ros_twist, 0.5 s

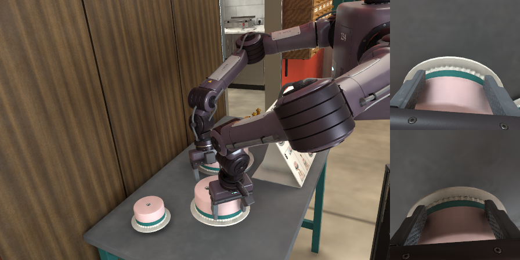R 512 17 106, -11 22 -97, -90 -43 0, 77. L 444 161 106, 10 -23 -97, 90 43 0, 77. Base. Camera 372 892 696, 18 -90 -40, -98 -16 -10

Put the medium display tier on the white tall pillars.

right_twist: {linear: {x: 0.029, y: -0.142, z: 0.110}, angular: {x: 0.00, y: 0.00, z: -0.18}}
right_gripper: {position: 0.077}
left_twist: {linear: {x: 0.055, y: -0.129, z: 0.109}, angular: {x: 0.01, y: 0.00, z: -0.18}}
left_gripper: {position: 0.077}
cmd_vel: {linear: {x: 0.000, y: 0.000}, angular: {z: 0.000}}
